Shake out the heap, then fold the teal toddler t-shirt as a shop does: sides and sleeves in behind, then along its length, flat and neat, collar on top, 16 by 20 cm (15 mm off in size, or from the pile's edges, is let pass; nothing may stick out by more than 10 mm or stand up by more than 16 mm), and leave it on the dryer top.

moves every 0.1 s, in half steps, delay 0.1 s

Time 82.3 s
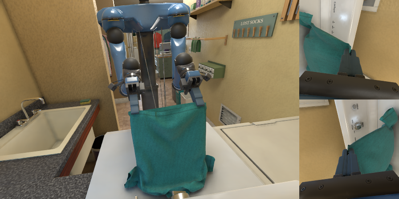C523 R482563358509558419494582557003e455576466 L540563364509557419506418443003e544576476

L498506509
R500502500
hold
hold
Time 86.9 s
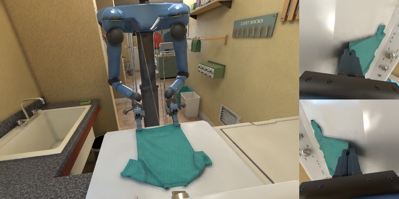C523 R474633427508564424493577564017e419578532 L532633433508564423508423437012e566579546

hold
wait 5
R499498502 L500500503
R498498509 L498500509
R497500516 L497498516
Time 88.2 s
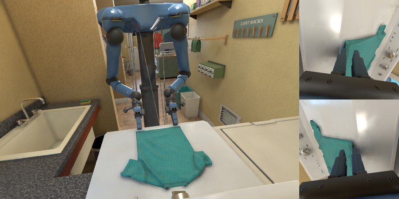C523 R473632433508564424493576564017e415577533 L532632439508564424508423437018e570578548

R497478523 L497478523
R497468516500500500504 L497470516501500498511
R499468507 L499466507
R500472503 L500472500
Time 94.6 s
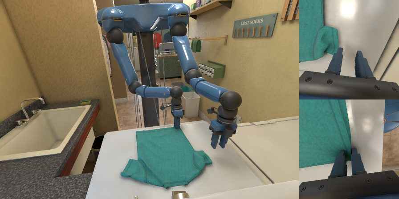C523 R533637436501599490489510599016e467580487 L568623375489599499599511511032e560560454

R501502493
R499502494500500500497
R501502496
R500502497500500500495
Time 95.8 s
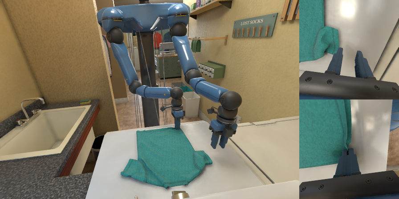C523 R534637433501599489489511599002e468580486 L568623375489599499599511511032e560560454

R499498502494500498500 L474512497
R499498502491500495500 L471516497
R500496503491500495500 L473518499
R500494503490500497500 L476520498
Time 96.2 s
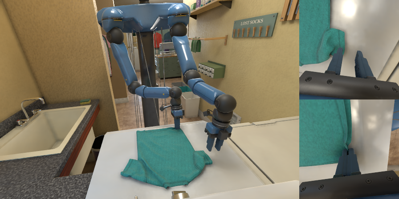C523 R534636433504599484490516598002e466581488 L563626374489599499599511511032e558561454

R497496503488500496500 L478524498
R499496502485500493500 L481526498
R502496501483500492500 L486528499
R502496501482500491500 L488530498
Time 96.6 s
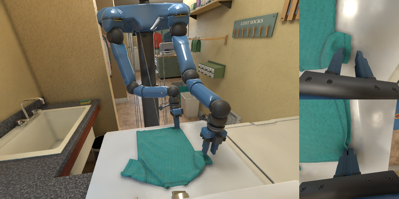C523 R533635433507596474490526596002e462583491 L558631374489599499599511511032e556560453

R499496502485500493500 L493524499
R499496502488502496500 L497516500
R500498500 L500508500
R501500498498500499500
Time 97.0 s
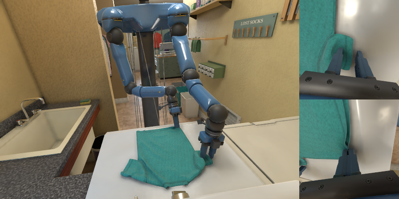C523 R533635434511593465492536593002e458584495 L557636374489599499599511511032e556559452

hold
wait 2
R499498502
hold
hold
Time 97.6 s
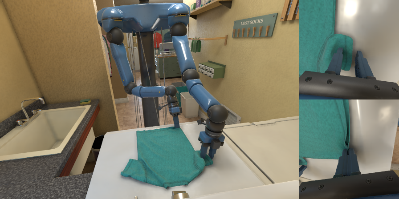C523 R533635433512593465492536593002e458584495 L557636374489599499599511511032e556559452

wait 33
L500502500500500500495
L500502500500500500490
L497502500
L494500501500500500484
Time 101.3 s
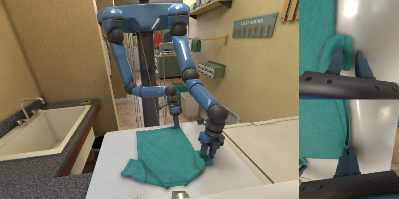C523 R533635434512593465492536593002e458584495 L557637374489599499599511511032e556559451

L493500499
L494500501500500500495
L494500501
L494500501500500500497
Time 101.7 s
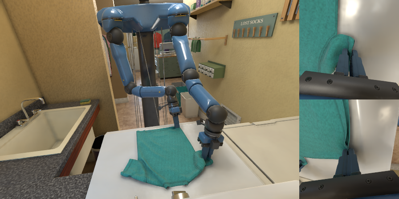C523 R533635434512593465492536593002e458584495 L556637373489599499599511511010e555559451

L493500499
L494502501500500500495
L496500499
L496502499
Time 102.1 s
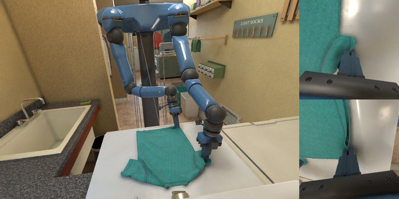C523 R533635434512593465492536593002e458584495 L555637373489599498599511511002e555559451

L494502501
L494502501
hold
hold
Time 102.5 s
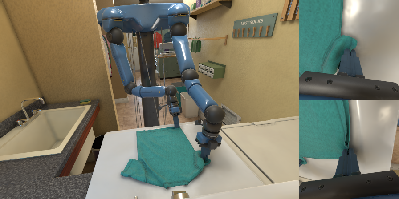C523 R533635434512593465492536593002e458584495 L554637373489599498599511511002e554559451

hold
hold
R500498500497502495500 L503496503497494503500
R500496500493504489500 L507492503498486506500
R499494502491504485500 L511484506495480509500
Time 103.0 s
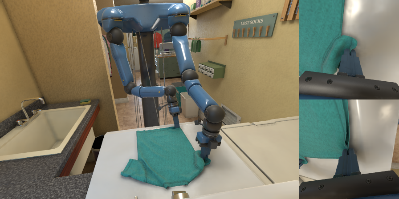C523 R533634433514592463494538592002e457584495 L554636374488599497598512514002e554560452

R499492502491506480500 L511478506493476512500
R497492503489506478500 L508478506494472513500
R497492500488506477500 L505476504493474512500
R497492500490508477500 L502478504491480511500
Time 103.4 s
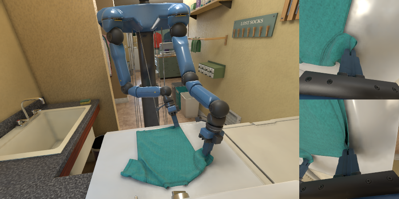C523 R533633434525586456504545589002e450585499 L556632374481598490592521532002e557565458

R497492500494510475500 L499478502491486508500
R497492500496512473500 L494474501491494505500
R497492500498514473500 L490472502489502501500
R494490501500514472500 L487472500488506498500
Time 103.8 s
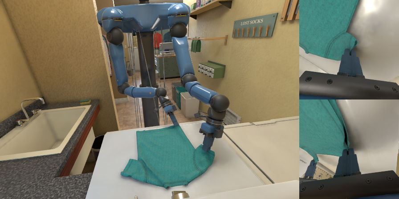C523 R533631434537578449520546586002e443586504 L555627375477595481588529537002e557569464

R494490501501514470500 L483472499490506500500
R494492501500514472500 L483472499489504501500
R496490499500514472500 L483474499489504501500
R496490499501512473500 L481476498490504500500
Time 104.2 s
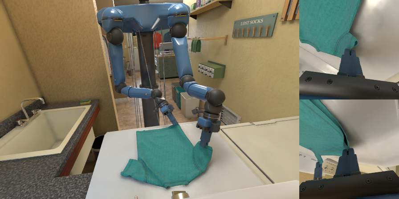C523 R531629434547569445539540583002e437586508 L552621375476594474590531531002e556572469

R494492501501514473500 L481480498488504498500
R493492499503516474500 L481484498491506495500
R492494501506518477500 L483484499495508491500
R490494500510520478500 L483484499496508489500
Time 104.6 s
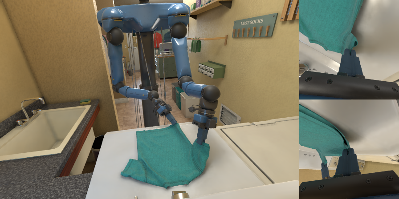C523 R530627434554560440555529578002e432585511 L548616374478592469592531525002e554574472

R490494500510520478500 L478486498496506489500
R490494500508520478500 L477486497496506489500
R492494501508518478500 L478488498497508488500
R492496501510518478500 L478488498497508488500
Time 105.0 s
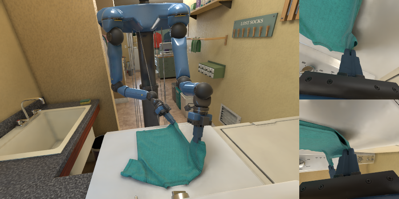C523 R528626434554554436570513570002e429584513 L543613374484593467595523519002e551574472

R490496500510520478500 L477488497496508489500
R490496500509520476500 L477488497494508488500
R491494498509520476500 L474490497494508488500
R491494498510520478500 L474492497496506489500
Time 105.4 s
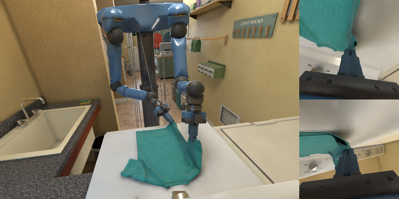C523 R526625434554549432580495560002e426584514 L538611374491593464598515513002e548574472

R490496500509520479500 L477492497496506489500
R490498500508518478500 L477494497497508488500
R493498499508518478500 L480496497496508489500
R496498499506512487500 L488498498498504493500
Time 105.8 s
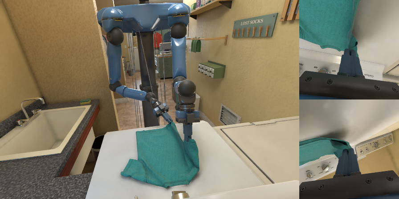C523 R524625433552545427585478547002e425584514 L533609373497593462600506507002e544574472

R498498499 L497498500
hold
hold
hold
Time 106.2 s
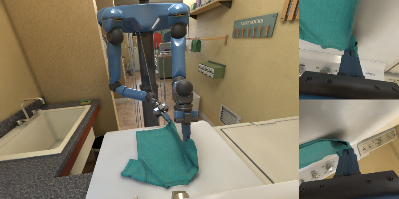C523 R524624433551544426586474544002e425584514 L532609373499592462600504506002e543574472

hold
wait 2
R497500500505508491500 L492500501499504494500
R493500499511518483500 L483500499498506490500
R491500498513520480500 L480500497499506489500
